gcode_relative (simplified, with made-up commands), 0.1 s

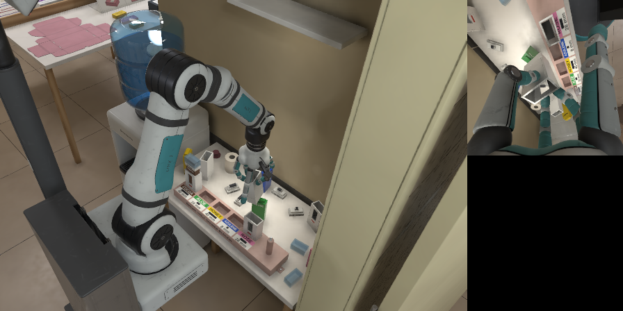R 495 72 236, 0 6 -100, -25 97 6, 33, tips 0 -27 146, 98 -32 141, 13 18 146, -14 20 146, -91 -30 144. Base. Camera -191 -551 1185, 51 53 -68, 74 -68 3

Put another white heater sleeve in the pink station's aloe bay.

G91 G1 X-8.6 Y19.4 Z-0.2 A-0.7 B0.8 C8.9 S18.4
M100 (thumb) 0.0 1.2 -0.5
M100 (middle) 1.3 -0.3 0.1
M100 (little) 0.9 0.5 0.5
